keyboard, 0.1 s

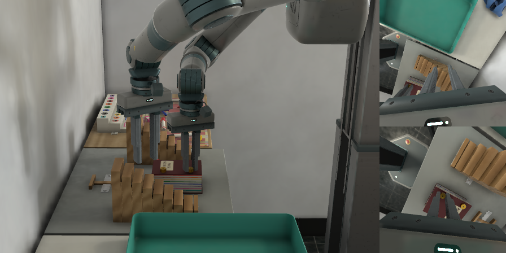R 7 678 1518, 0 100 0, -94 0 -35, 17. L -105 549 1292, -1 100 0, -84 0 -54, 34. Base. Camera 760, 0 34 94, 100 -1 0

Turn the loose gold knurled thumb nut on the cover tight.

R> w1 e12 x5
